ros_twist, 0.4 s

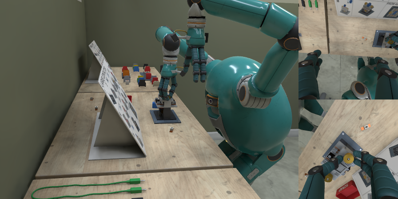R 400 91 122, 0 -1 -100, 72 70 0, 24, tips 0 -21 145, 12 20 147, -12 20 147. L 374 315 275, 0 0 -100, 0 -100 0, 126, tips 0 75 145, 12 -74 147, -12 -74 147. Base. Camera 639 1083 443, -15 -94 -32, -99 14 3

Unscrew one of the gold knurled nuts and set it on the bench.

right_twist: {linear: {x: -0.003, y: 0.002, z: 0.000}, angular: {x: -0.01, y: 0.00, z: -2.16}}
right_gripper: {position: 0.023}
right_thumb: {thumb_x: 0.000, thumb_y: 0.000, thumb_z: 0.000}
right_index: {index_x: 0.000, index_y: 0.000, index_z: 0.000}
right_middle: {middle_x: 0.000, middle_y: 0.000, middle_z: 0.000}
left_twist: {linear: {x: 0.000, y: 0.000, z: 0.000}, angular: {x: 0.00, y: 0.00, z: 0.00}}
left_gripper: {position: 0.126}
left_thumb: {thumb_x: 0.000, thumb_y: 0.000, thumb_z: 0.000}
left_index: {index_x: 0.000, index_y: 0.000, index_z: 0.000}
left_middle: {middle_x: 0.000, middle_y: 0.000, middle_z: 0.000}
cmd_vel: {linear: {x: 0.000, y: 0.000}, angular: {z: 0.000}}
